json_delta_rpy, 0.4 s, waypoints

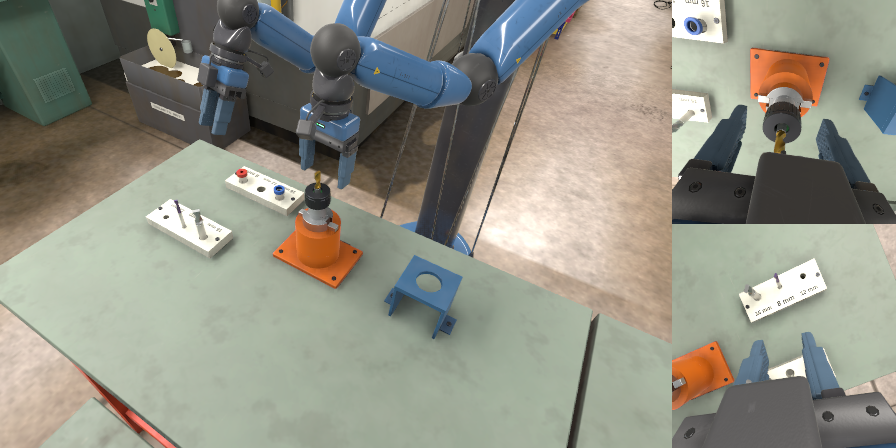R 635 -310 236, 43 -7 -90, -16 -99 0, 38. L 601 -45 221, 5 -3 -100, 0 100 -3, 76. Base. Camera 1095 318 694, -59 -40 -71, -59 81 3

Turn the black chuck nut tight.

{"right": {"position": {"x": -0.7, "y": 0.5, "z": 0.7}, "rotation": {"roll": 0.0, "pitch": 0.0, "yaw": 0.1}}, "left": {"position": {"x": -58.8, "y": -2.5, "z": 29.9}, "rotation": {"roll": -7.6, "pitch": -12.5, "yaw": 0.8}}, "base": {"forward": 0.1, "left": 0.0, "turn_left": 0.0}}
